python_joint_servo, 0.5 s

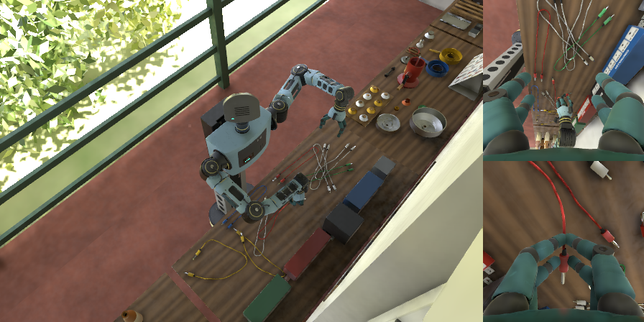R joints 70 3 -96 88 72 -86 -62, 367 64 882, -3 -5 -100, -85 52 0, 0, tips 18 -2 131, 19 8 132, -19 13 130, -19 -12 130. L joints 89 111 -69 122 115 -100 -154, 300 412 1135, 4 -25 -97, 98 17 0, 88, tips 19 52 131, 19 -52 131, -19 -52 131, -19 52 131. Torso joints 760. Base. Camera 775 -660 2594, -40 35 -85, 71 70 -5
right.servo_j([1.218, 0.060, -1.668, 1.529, 1.250, -1.497, -1.084])
right.gripper.move(0.000)
right.move_thumb(0.018, -0.002, 0.131)
right.move_index(0.019, 0.008, 0.132)
right.move_middle(-0.019, 0.013, 0.130)
right.move_ring(-0.019, -0.012, 0.130)
left.servo_j([1.546, 1.932, -1.213, 2.125, 2.003, -1.744, -2.691])
left.gripper.move(0.088)
left.move_thumb(0.019, 0.052, 0.131)
left.move_index(0.019, -0.052, 0.131)
left.move_middle(-0.019, -0.052, 0.131)
left.move_ring(-0.019, 0.052, 0.131)
torso.move(0.760)
base.move(0.000, 0.000, 0.000)

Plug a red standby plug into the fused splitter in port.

right.servo_j([1.161, 0.180, -1.555, 1.372, 1.260, -1.477, -0.488])
right.move_thumb(0.019, 0.019, 0.117)
right.move_index(0.019, -0.024, 0.110)
right.move_middle(-0.019, -0.017, 0.114)
right.move_ring(-0.019, 0.016, 0.114)
left.servo_j([1.545, 1.934, -1.215, 2.125, 2.001, -1.741, -2.694])
torso.move(0.761)
